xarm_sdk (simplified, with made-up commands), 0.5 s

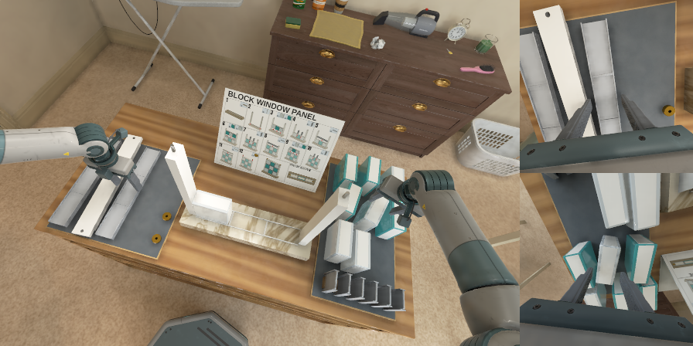R 855 -192 157, 25 -1 -97, 3 100 0, 64. L 443 564 56, 0 0 -100, 34 -94 0, 69. Base. Camera 339 33 878, 45 20 -87, 56 -82 10
right.set_servo_cartesian([855.3, -191.7, 157.0, 179.9, 14.7, 178.1])
right.set_gripper_position(422)
left.set_servo_cartesian([442.6, 563.6, 56.4, 179.8, -0.1, 19.7])
left.set_gripper_position(457)
base.move(0.0, 0.0, 0.0)

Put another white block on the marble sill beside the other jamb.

right.set_servo_cartesian([855.5, -190.2, 139.1, 179.9, 15.1, 178.1])
left.set_servo_cartesian([442.9, 563.9, 55.9, 179.8, -0.1, 19.7])
base.move(0.0, 0.1, 0.0)
